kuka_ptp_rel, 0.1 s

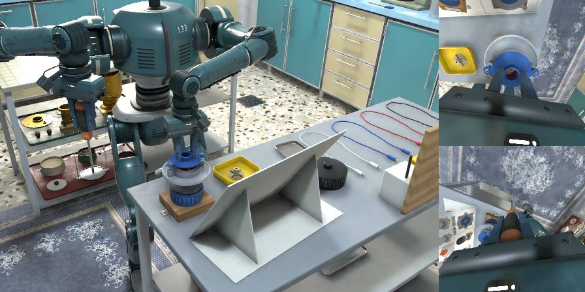R joints 117 54 -99 91 -74 103 -100, 471 -309 324, 0 0 -100, -68 -73 0, 29. L joints 101 2 -102 76 -77 81 -107, 468 -56 177, 1 0 -100, 1 -100 0, 32. Torso joints 398. Base. Camera 1437 -393 822, -78 35 -51, 40 92 2

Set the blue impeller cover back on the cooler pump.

R: GRIP(0.0)
L: PTP_REL {A1 -0.31, A2 -0.04, A3 -0.20, A4 -0.02, A5 -0.24, A6 -0.28, A7 0.02}
L: GRIP(0.2)
